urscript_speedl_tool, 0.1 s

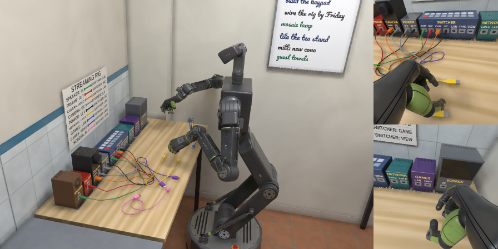R -105 868 2049, -21 88 -43, -88 2 47, 10, tips 17 29 107, 17 65 108, 6 44 74, -10 40 66, -21 39 60. L -37 947 1699, -15 86 48, 95 0 31, 16, tips 15 -25 124, 15 -69 125, 6 -44 74, -10 -40 66, -21 -39 60. Base. Camera 1826, 2 42 91, 100 -4 0

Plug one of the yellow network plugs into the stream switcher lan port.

speedl(in_tool([0.000, 0.000, 0.000, 0.00, 0.00, 0.00]), a=5) # right
rq_move(228) # right
set_thumb([0.000, 0.000, 0.000]) # right
set_index([0.000, 0.000, 0.000]) # right
set_middle([0.000, 0.000, 0.000]) # right
set_ring([0.000, 0.000, 0.000]) # right
set_little([0.000, 0.000, 0.000]) # right
speedl(in_tool([0.026, -0.038, 0.029, -0.15, 0.16, 0.23]), a=5) # left
rq_move(211) # left
set_thumb([0.000, 0.000, 0.000]) # left
set_index([0.000, 0.000, 0.000]) # left
set_middle([0.000, 0.000, 0.000]) # left
set_ring([0.000, 0.000, 0.000]) # left
set_little([0.000, 0.000, 0.000]) # left
set_base([0.000, 0.000, 0.00])
